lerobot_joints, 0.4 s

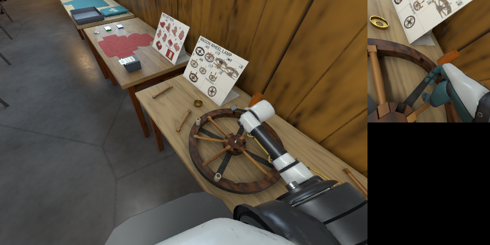R joints -3 42 99 17 -69 46, 422 -500 871, -5 1 -100, 81 -59 -4, 27, tips 15 26 124, 24 68 125, 7 68 125, -10 40 66, -21 39 59. Torso joints 407. Base. Camera 66 -32 1503, 59 -21 -78, -34 -94 0
{"j1.pos": -2.5, "j2.pos": 42.0, "j3.pos": 98.5, "j4.pos": 17.2, "j5.pos": -68.7, "j6.pos": 45.6, "grip.pos": 28, "thumb_x.pos": 14.6, "thumb_y.pos": 25.9, "thumb_z.pos": 124.2, "index_x.pos": 23.9, "index_y.pos": 67.6, "index_z.pos": 125.1, "middle_x.pos": 6.7, "middle_y.pos": 67.7, "middle_z.pos": 125.0, "ring_x.pos": -9.8, "ring_y.pos": 40.1, "ring_z.pos": 65.9, "little_x.pos": -21.1, "little_y.pos": 39.4, "little_z.pos": 59.1, "t1.pos": 406.7, "forward.pos": 0.0, "left.pos": 0.0, "turn_left.pos": 0.0}

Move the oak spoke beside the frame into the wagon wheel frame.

{"j1.pos": 18.2, "j2.pos": 32.6, "j3.pos": 80.1, "j4.pos": 27.1, "j5.pos": -63.6, "j6.pos": 5.5, "grip.pos": 28, "thumb_x.pos": 14.8, "thumb_y.pos": 26.3, "thumb_z.pos": 124.2, "index_x.pos": 23.9, "index_y.pos": 67.1, "index_z.pos": 125.1, "middle_x.pos": 6.7, "middle_y.pos": 67.5, "middle_z.pos": 125.0, "ring_x.pos": -9.9, "ring_y.pos": 39.7, "ring_z.pos": 65.1, "little_x.pos": -21.3, "little_y.pos": 39.4, "little_z.pos": 58.9, "t1.pos": 406.7, "forward.pos": 0.0, "left.pos": 0.0, "turn_left.pos": 0.0}
